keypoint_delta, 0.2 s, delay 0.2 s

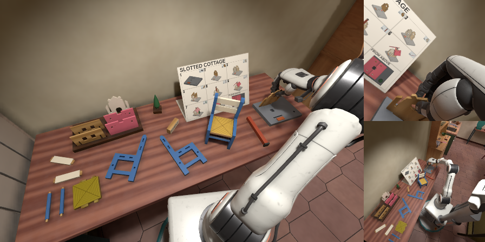R 502 570 661, 4 93 35, -33 -32 89, 1, tips 21 54 176, 33 76 178, 8 76 178, -15 61 80, -31 60 72. Base. Camera 726, 0 78 63, 100 0 0

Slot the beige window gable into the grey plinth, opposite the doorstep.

R503498519494504488497508481t502514496i498492497m500493497r500500499l501500500
